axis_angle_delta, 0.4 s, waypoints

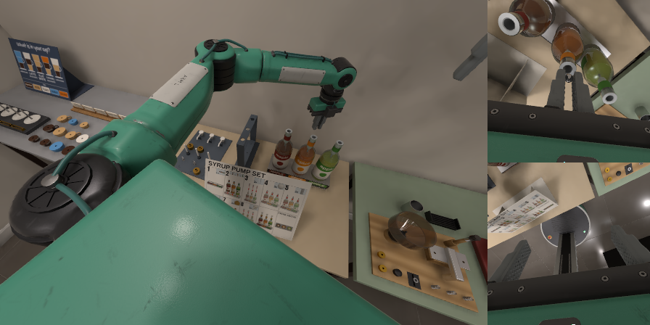R 485 -126 711, 0 0 -100, 0 -100 0, 110. L 712 103 347, 0 -1 -100, 71 -70 1, 10. Base. Head 35 54. Camera 116 41 831, 47 33 -82, 57 -82 0

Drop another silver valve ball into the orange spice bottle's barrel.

right position: 0.0 0.0 -0.1; rotation: -0.47 0.86 -0.21 0.1
left position: -0.7 -0.7 -1.0; gripper: 0.0
base: 0.0 0.0 0.0
